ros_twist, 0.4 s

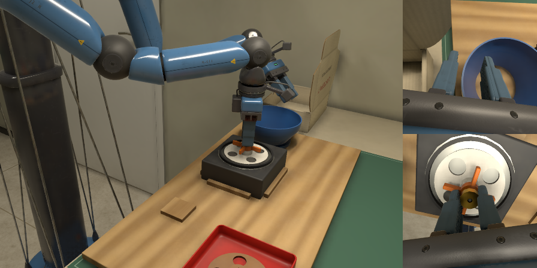R 520 186 126, 0 0 -100, 51 -86 0, 25. L 508 486 149, 73 -11 -67, -15 -99 0, 35. Base. Camera 882 -565 557, -50 74 -46, 82 57 2

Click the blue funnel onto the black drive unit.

right_twist: {linear: {x: 0.000, y: -0.002, z: 0.002}, angular: {x: 0.00, y: 0.00, z: -0.50}}
right_gripper: {position: 0.000}
left_twist: {linear: {x: 0.000, y: 0.000, z: 0.000}, angular: {x: 0.00, y: 0.00, z: 0.00}}
left_gripper: {position: 0.035}
cmd_vel: {linear: {x: 0.000, y: 0.000}, angular: {z: 0.000}}
